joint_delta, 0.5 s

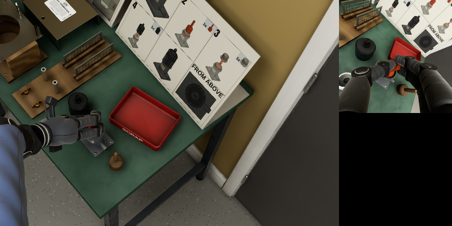R joints 122 7 -123 115 -43 -31 -137, 797 182 122, 69 31 -65, 68 -57 46, 0, tips 0 -12 176, 15 7 177, -15 15 179. Torso joints 561. Base. Camera 701 -387 1376, 22 38 -90, 94 -34 8

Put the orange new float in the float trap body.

R493499496500504492498500t500502499i500501500m500494498 B500500500
